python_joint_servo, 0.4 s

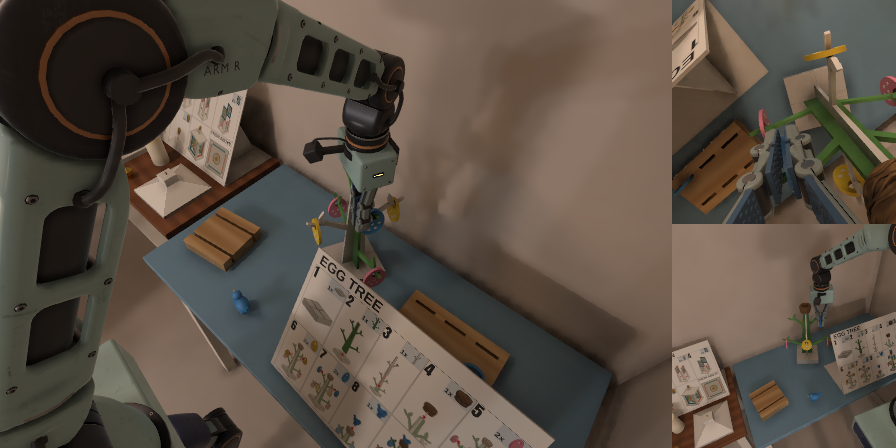R joints 2 26 12 95 -6 58 -146, 533 61 263, 1 0 -100, 38 93 0, 5. Torso joints 410. Base. Camera 189 -236 780, 45 47 -76, 73 -68 1
arm.servo_j([0.039, 0.455, 0.211, 1.666, -0.112, 1.021, -2.543])
arm.gripper.move(0.005)
torso.move(0.410)
base.move(0.000, 0.000, 0.000)

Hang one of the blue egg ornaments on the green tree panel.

arm.servo_j([0.045, 0.457, 0.214, 1.664, -0.104, 1.023, -2.552])
arm.gripper.move(0.020)
